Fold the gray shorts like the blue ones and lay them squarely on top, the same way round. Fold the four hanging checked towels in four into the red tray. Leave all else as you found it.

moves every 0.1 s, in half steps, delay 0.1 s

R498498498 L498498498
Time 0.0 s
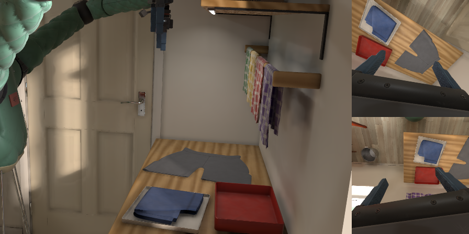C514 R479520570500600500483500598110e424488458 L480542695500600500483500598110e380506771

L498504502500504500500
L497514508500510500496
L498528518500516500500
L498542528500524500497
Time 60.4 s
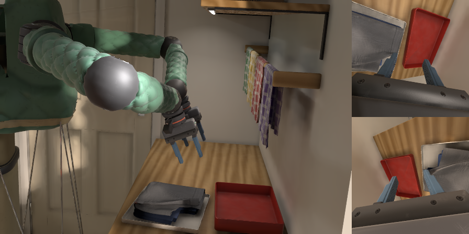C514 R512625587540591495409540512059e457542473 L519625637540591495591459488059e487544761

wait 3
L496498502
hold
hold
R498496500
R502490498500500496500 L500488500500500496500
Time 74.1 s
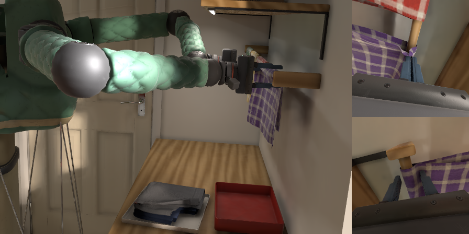C514 R573547560600500491500600500044e442534465 L568546610600500491500400500002e494513736

hold
hold
R496494504
hold
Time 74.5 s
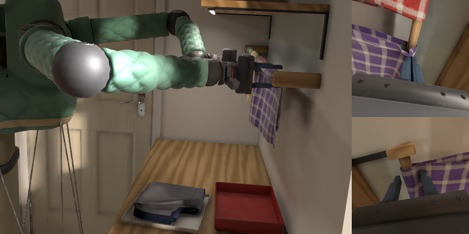C514 R573547560600500491500600500044e442534465 L568546610600500491500400500002e494513736

hold
R496496502
hold
hold
R496496502500500500477
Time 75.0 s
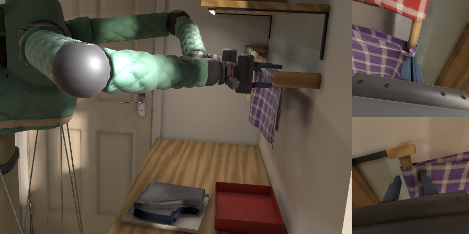C514 R573547560600500491500600500044e442534465 L568546610600500491500400500002e494513736

hold
hold
hold
R496496502
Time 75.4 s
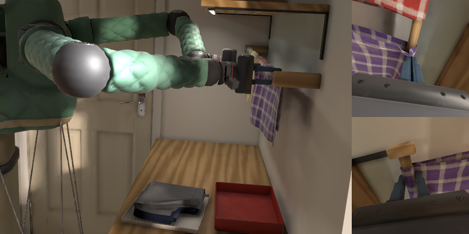C514 R573547560600500491500600500024e442534465 L568546610600500491500400500002e494513736

R492496503
R490496503
R488496503
R486496503
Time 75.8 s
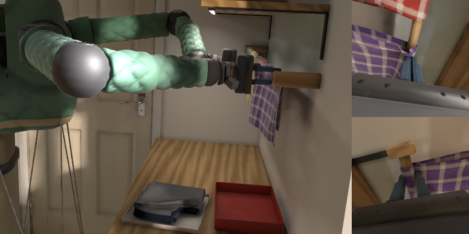C514 R573547560600500491500600500024e442534465 L568547610600500491500400500002e494513736

R484496503
R484496503500500500490
R484496503
R486496503
